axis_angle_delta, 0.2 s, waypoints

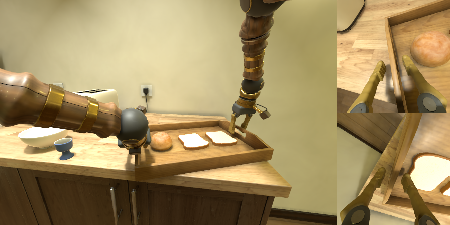R 396 -640 46, 16 -8 -98, 43 90 0, 41. L 552 -218 43, 69 -33 -64, -43 -90 0, 42. Camera 164 -58 279, 76 -59 -28, -61 -79 1

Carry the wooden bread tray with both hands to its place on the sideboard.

right position: 0.1 0.0 -0.1; rotation: 0.59 0.80 0.15 0.2; gripper: 0.1
left position: 0.0 0.1 -0.1; rotation: -0.91 -0.38 -0.16 0.1; gripper: 0.2
